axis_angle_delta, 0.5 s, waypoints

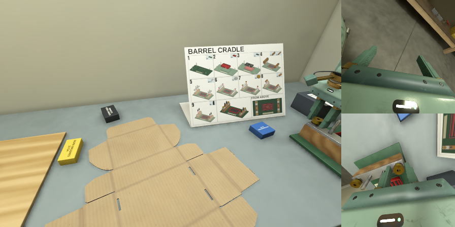R 495 -583 936, 0 0 -100, 99 -17 0, 36. L -113 357 383, -86 -8 -51, -27 91 31, 110. Base. Head -14 34. Camera 223 -22 1236, 80 -20 -56, -25 -97 0

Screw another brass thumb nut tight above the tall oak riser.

right position: 0.1 0.0 0.0; rotation: 0.00 0.01 -1.00 14.6; gripper: 2.1
left position: -0.1 0.0 0.1; rotation: 0.33 -0.93 -0.17 0.2
base: 0.0 0.0 0.0
